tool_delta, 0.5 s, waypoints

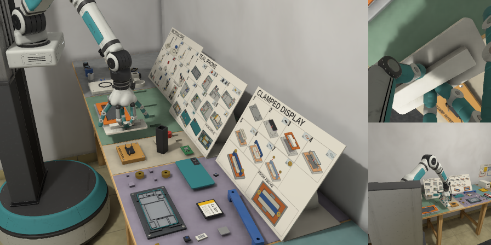R -234 676 1313, 0 100 0, 35 0 -94, 19, tips 0 -22 145, 95 -31 143, 8 13 145, -8 13 145, -89 -29 145. Base. Camera 747, 0 46 89, 100 1 0

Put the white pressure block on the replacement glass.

R500486484487507490485t500519489i496502502m492485490r507485491l500500500 B500500500
